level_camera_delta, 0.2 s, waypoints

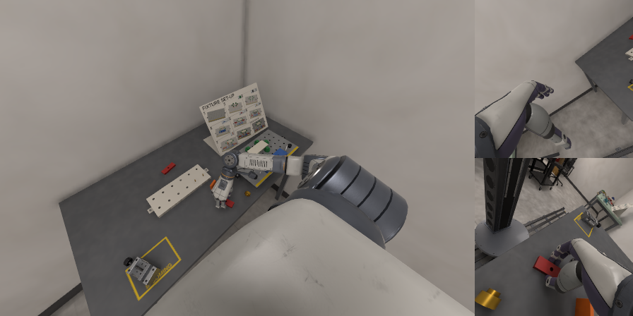R -55 706 325, 0 100 1, -47 1 -88, 26, tips 15 26 124, 24 67 126, 6 68 125, -10 40 66, -22 39 60. L -561 238 -238, 0 100 0, 71 0 -71, 96, tips 15 12 123, 21 -106 124, 4 -106 125, -13 -107 122, -28 -104 102. Base. Head -45 50. Camera 722, 0 77 64, 100 0 0

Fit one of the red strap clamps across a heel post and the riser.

R500500500500500500498t500501500i500499499m500497500r499500500l501500500 L500500500 B500500500 E501500
